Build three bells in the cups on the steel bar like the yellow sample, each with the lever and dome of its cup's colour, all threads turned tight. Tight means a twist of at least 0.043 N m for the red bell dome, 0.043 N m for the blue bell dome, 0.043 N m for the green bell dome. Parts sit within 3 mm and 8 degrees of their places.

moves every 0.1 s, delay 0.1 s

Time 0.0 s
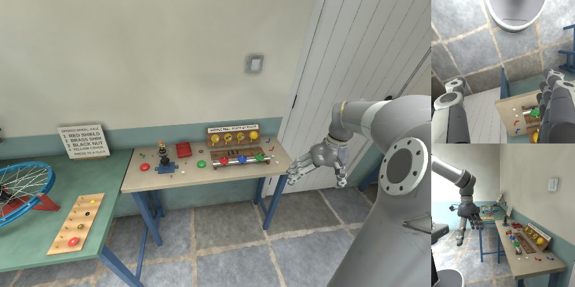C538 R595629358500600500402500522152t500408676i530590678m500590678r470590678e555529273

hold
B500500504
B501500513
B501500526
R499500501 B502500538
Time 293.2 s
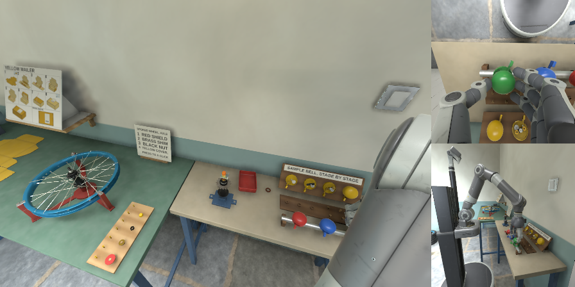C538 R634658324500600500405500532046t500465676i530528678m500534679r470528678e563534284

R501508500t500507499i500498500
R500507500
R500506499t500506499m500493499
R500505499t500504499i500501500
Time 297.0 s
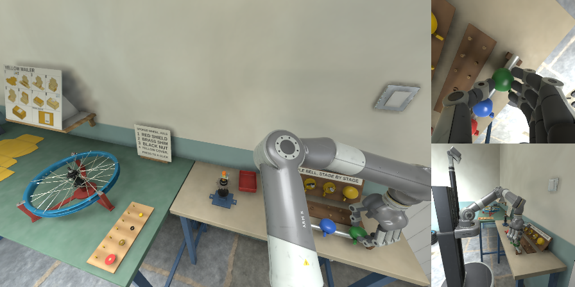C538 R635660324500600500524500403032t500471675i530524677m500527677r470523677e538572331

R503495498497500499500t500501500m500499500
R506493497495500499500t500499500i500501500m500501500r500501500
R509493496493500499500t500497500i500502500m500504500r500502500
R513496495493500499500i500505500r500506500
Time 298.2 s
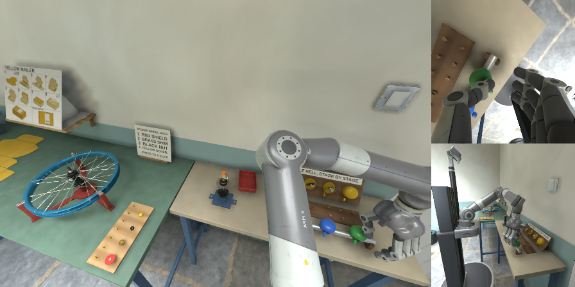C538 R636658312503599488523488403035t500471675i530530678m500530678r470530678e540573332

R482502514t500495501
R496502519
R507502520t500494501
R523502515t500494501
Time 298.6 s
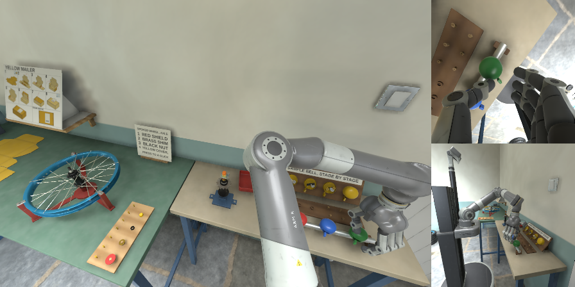C538 R631657318503599488524488404037t500469675i530530678m500530678r470530678e531573331

R532503507t500496501
R528502497e526506505
R517502487
R505502482t500501500
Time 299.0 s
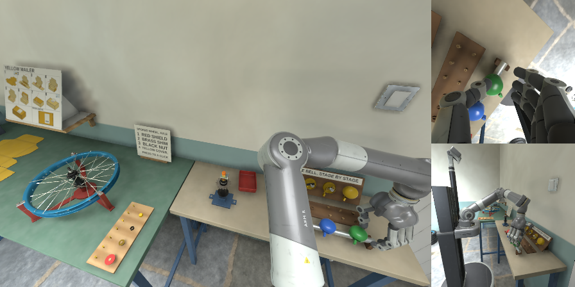C538 R642657319502599488523488404043t500463676i530530678m500530678r470530678e543575333

R493502480t500503500
R477503482t500505500
R464504490t500503500
R470503503
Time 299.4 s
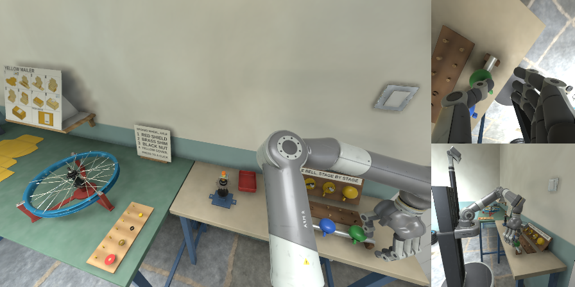C538 R637657312503599489523488403037t500469675i530530678m500530678r470530678e540573332

R481502512
R493502518
R504502520t500495502
R521502517t500494502
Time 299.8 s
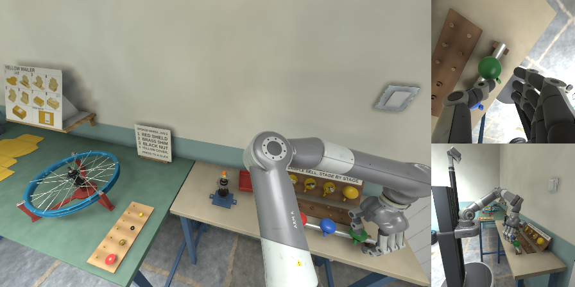C538 R631657317503599488524488404035t500471675i530530678m500530678r470530678e531573331

R532503510
R528503498e527507506
R518503488t500499500
R507503482
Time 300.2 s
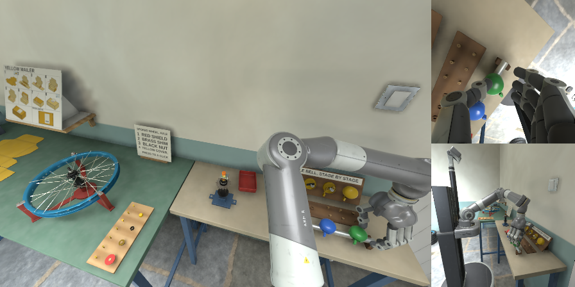C538 R642658319502599488523488403042t500464677i530530678m500530678r470530678e543575333

R496503479t500503500
R479503481t500505499
R465504488t500503500
R469503501
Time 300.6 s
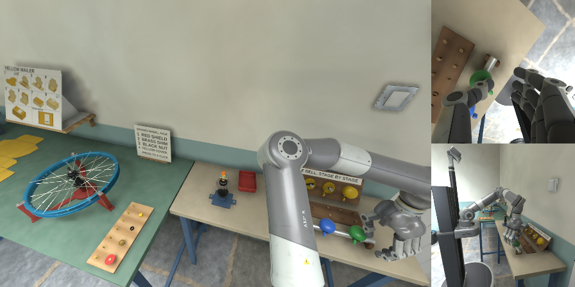C538 R636658312503599489523488403036t500470675i530530678m500530678r470530678e537573332

R480502511
R492502517
R502501520t500495501
R517500517t500494501
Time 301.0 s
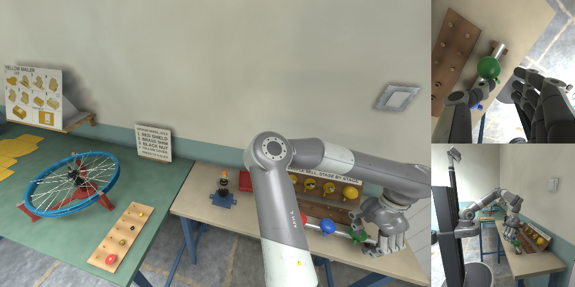C538 R631658318503599488524488404035t500471675i530530678m500530678r470530678e532574332

R528500511t500495501
R524501503t500496501
R513501498
R506502495
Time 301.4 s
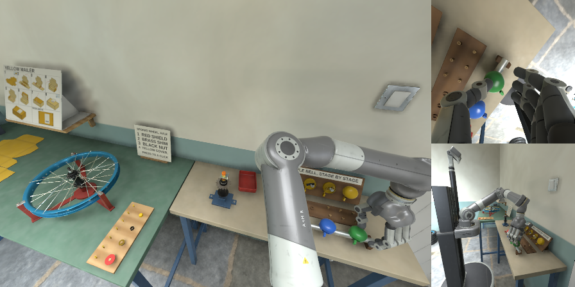C538 R640657320502599488524488404041t500465676i530530678m500530678r470530678e541575333

R505504495
R504504494t500502500
R504504494t500504499
R502504494t500506499
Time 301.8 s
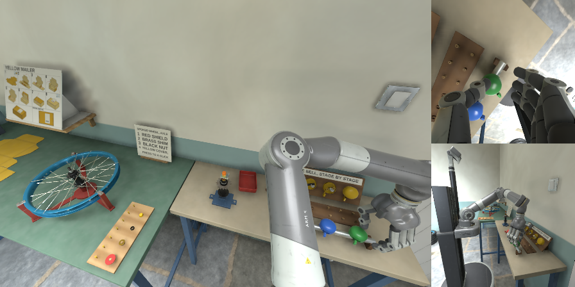C538 R641658319502599489524489403044t500462677i530530678m500530678r470530678e542574333

R501504495t500508499
R501504495t500510499
Rt500512498
Rt500514498
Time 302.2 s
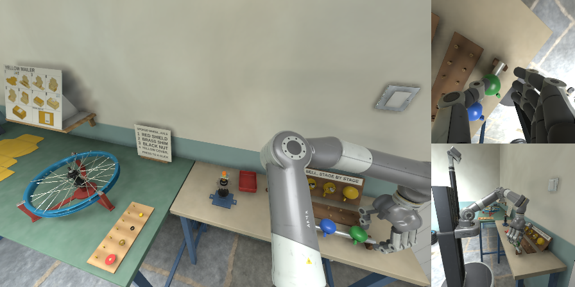C538 R642658318502599490524490403046t500460677i530530678m500530678r470530678e543574332

Rt500515498
Rt500516497
Rt500517497
Rt500512498i500495500m500496500r500495500
R499501496498500499500t500504499m500495500r500494500
R496499498499500500500t500503499i500494500m500495500r500494500
R491500504502499500500t500505499i500499500m500499500r500499500e492500500
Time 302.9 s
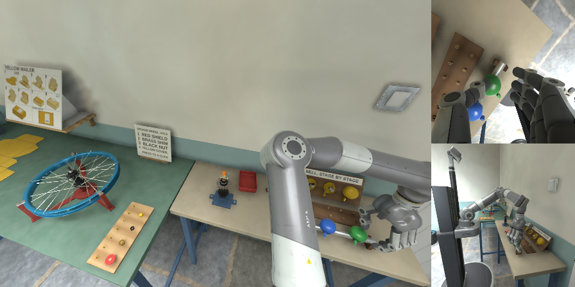C538 R641658318502599490523490403040t500462677i530526678m500526678r470525678e542573332

R486502511505499501500t500507498i500498499m500499499r500498499
R485504513506500501500t500508498i500498499m500498499r500498499
R488505511505502501500t500503500i500499500m500498500r500499500
R493506506503509501500t500503501
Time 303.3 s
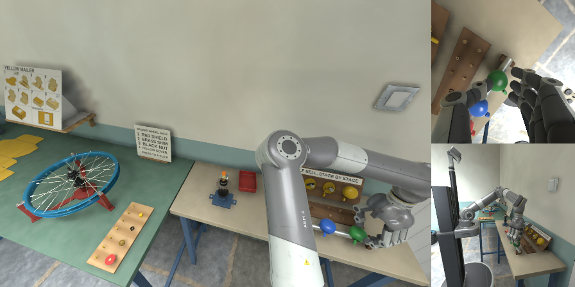C538 R636659322501600497524496403032t500469675i530524678m500524677r470523678e539572331

R496507503502519501500t500502501
R499504501501532500500t500504500
R499503501500542500500t500499500m500500501
R499503501500546500500t500502499i500498499m500497499r500498499e500535516
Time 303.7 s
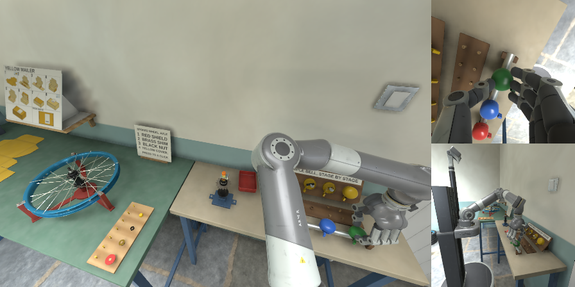C538 R635660324500600500495500400030t500472676i530524678m500525678r470523678e537578335

R500502500501544500500t500503499r500497499
R500501500501537501500i500498499
R499501501501526501500m500495499
R500501501500514500500i500499500
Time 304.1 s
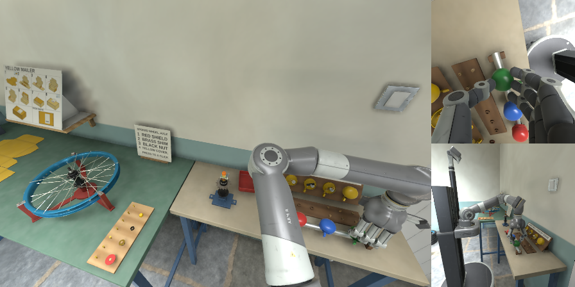C538 R634661324500600500433500425030t500473675i530522677m500526678r470521677e537592340

R500501500500505500500
Rm500495499
Ri500499500r500499500
Rm500496499
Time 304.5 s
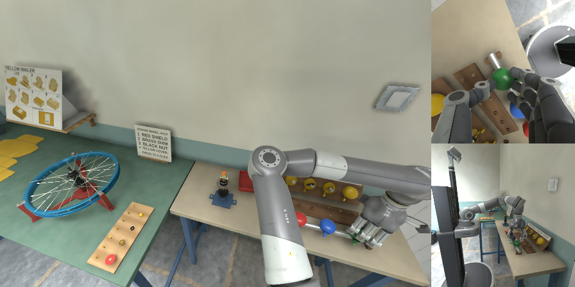C538 R634661324500600500428500431029t500473675i530520677m500526678r470520678e537593341

Rt500501500m500499500r500500501
R500500500t500499500i500501500m500501500r500501500
R500499500t500498500i500503500m500502500r500503500
R500497500t500496500i500505500m500504500r500504500
R500491500t500495500i500506500m500505500r500505500
R500484500t500487501i500514501m500511500r500515501
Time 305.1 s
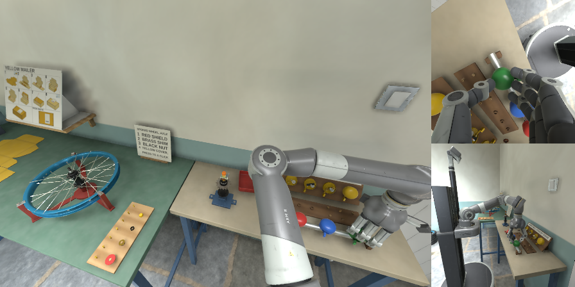C538 R634659324500600500428500431036t500470675i530525677m500529678r470524678e537592340

R500473498t500488501i500515501m500511500r500516500
R499464496e500478491
R498465492t500495500i500506500
R497472489
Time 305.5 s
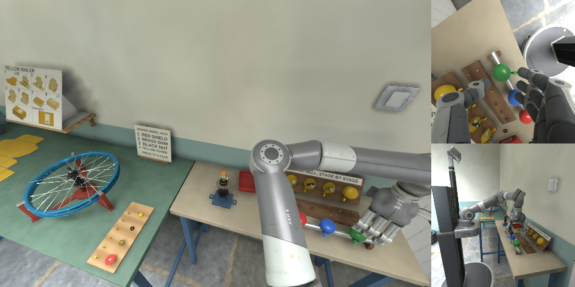C538 R634645322500600500428500431057t500459676i530539678m500540678r470539678e536583337

R497483489r500501500
R497494490
R498500494
hold
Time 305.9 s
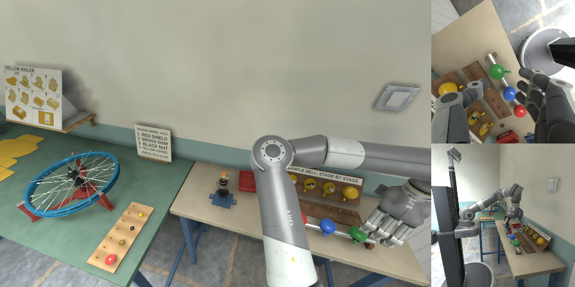C538 R632641318500600500428500431059t500458676i530540678m500540678r470540678e535579335

hold
hold
hold
hold
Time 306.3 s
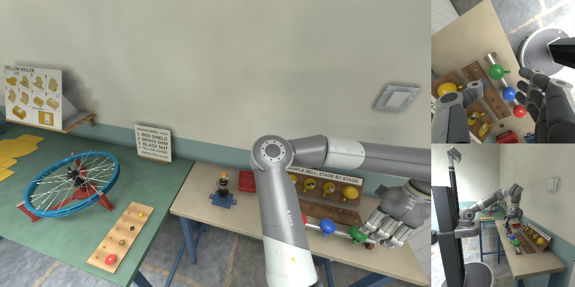C538 R632641318500600500428500431059t500458676i530540678m500540678r470540678e535579335

hold
hold
hold
hold
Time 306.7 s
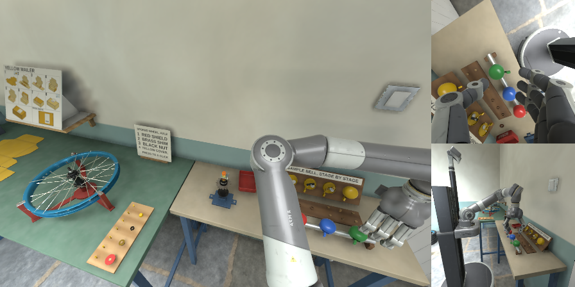C538 R632641318500600500428500431059t500458676i530540678m500540678r470540678e535579335

hold
hold
hold
hold
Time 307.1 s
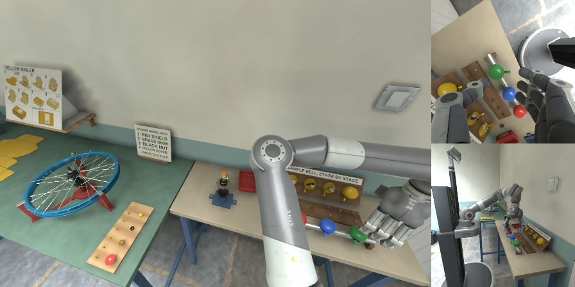C538 R632641318500600500428500431059t500458676i530540678m500540678r470540678e535579335

done
